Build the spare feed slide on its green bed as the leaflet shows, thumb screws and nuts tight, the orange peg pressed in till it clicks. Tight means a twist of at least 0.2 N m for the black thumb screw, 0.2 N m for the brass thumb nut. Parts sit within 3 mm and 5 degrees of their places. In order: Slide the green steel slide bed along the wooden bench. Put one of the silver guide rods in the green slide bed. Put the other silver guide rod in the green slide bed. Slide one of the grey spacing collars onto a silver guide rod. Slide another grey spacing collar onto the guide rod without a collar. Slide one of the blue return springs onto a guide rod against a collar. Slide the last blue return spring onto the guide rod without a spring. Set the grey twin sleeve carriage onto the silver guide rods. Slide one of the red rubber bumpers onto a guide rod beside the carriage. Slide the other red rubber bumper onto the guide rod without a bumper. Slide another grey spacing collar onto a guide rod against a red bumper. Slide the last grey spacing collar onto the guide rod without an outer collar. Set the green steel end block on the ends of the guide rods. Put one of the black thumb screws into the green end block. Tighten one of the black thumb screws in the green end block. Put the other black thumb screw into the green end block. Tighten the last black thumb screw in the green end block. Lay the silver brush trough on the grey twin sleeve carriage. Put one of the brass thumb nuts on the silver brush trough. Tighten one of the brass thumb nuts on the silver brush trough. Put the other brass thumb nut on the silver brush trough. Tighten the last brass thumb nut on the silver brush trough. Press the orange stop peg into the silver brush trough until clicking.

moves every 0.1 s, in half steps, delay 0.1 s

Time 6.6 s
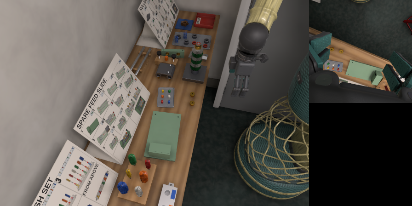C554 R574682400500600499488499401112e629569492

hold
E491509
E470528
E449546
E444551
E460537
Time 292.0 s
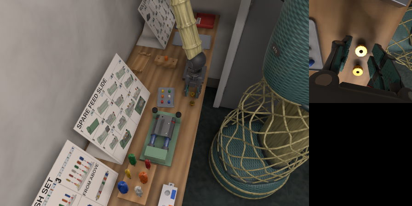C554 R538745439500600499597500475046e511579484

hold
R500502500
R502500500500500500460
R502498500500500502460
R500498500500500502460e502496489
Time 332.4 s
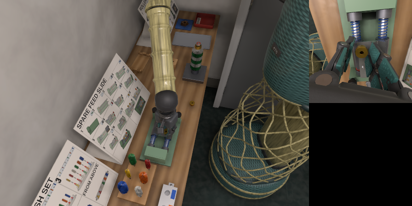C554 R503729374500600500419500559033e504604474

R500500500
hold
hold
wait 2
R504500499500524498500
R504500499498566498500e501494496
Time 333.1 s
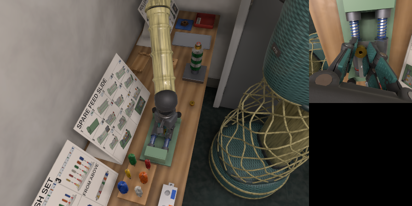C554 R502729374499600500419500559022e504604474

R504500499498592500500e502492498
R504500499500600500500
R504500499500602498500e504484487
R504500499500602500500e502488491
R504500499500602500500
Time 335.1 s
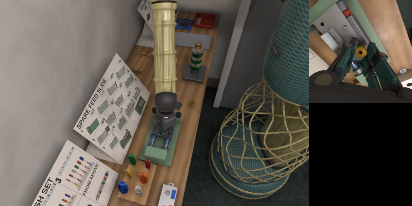C554 R503729374499600499533499406022e512582454

R500498500500608498500
R502498502500608498500e529464450
R500498502500606500500e532466445
R500498502502608500500e536468440
R502498500502606500500e536470442
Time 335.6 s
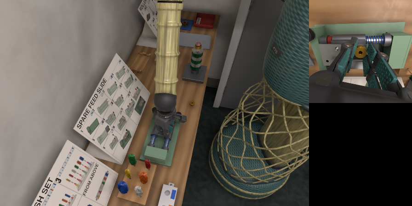C554 R503729374500600499438499422023e519572441

R502498500502570502500
R500498500500526502500
hold
hold
R502498500500502500510
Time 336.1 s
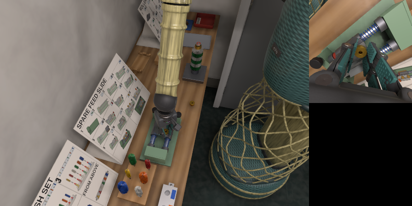C554 R503729374500600499407500463023e524568433

hold
R500498500
hold
hold
hold
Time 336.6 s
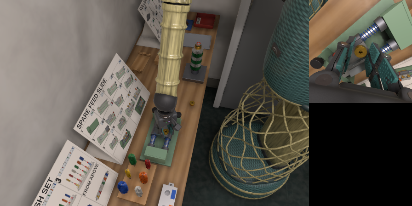C554 R503729374500600499407500464033e524568433

R502484500
R505468505500496500513e502480522
R517464525500474500500
R529470545500450500500
R539482556500438498500e493478558
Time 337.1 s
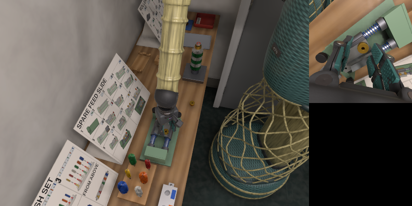C554 R504723376500600499410499456046e525563437

R542494561502432498500e489486559
R543500563502430500500e492490552
R543502563500430500500e493490550
R544500563500430500500e495490550
R544500563502430500500
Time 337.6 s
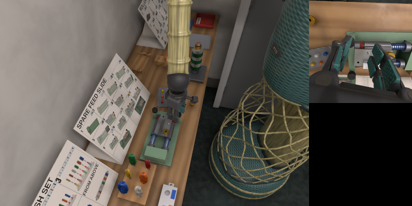C554 R516721393500600499456499410046e524558452

R542502563502430498500
R542504561500430498500e496494542
R542514561500430500500e497498525
R542528561502430500500e495506507
R542544559502430500500e488520492
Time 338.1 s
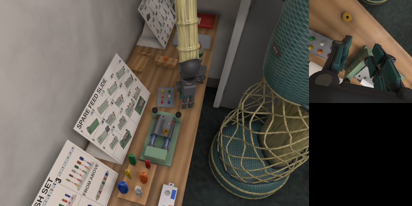C554 R528723411500600499523499403046e523556461

R539552554500434500500e480534490
R531546543500448500500e479536496
R522532530502464500500e484530501
R511514514502482500500e492514501
R503504504500494500500e498504498
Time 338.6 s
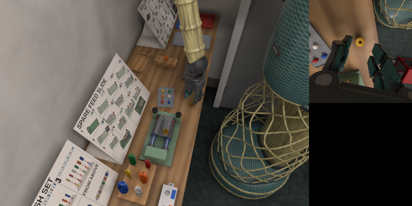C554 R537735424500600499570499429046e519564461

R500500500e502500498
Re502500498
hold
hold
R500526500
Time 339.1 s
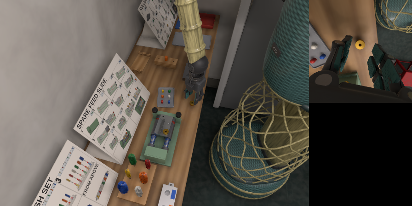C554 R537735424500600499572499431046e519564461

R498552500
R498552500
R500536500
R502520498
R502508498
